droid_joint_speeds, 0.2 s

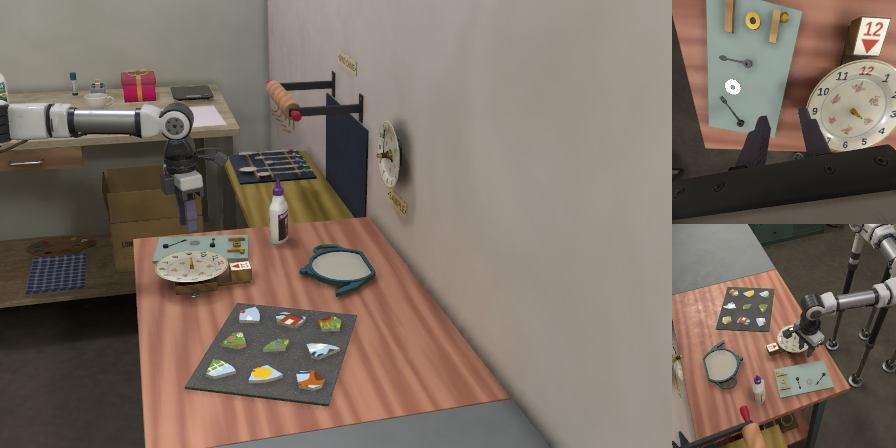R joints -91 83 93 101 97 87 -25, 636 331 96, 4 0 -100, 27 -96 1, 35. Torso joints 632. Base. Camera 549 -1207 744, 24 89 -39, 97 -26 1

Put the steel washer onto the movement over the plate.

[0.22, -0.02, 0.05, -0.83, -0.08, -0.05, 0.81, 0.68, -0.001, 0.000, 0.000, 0.00]
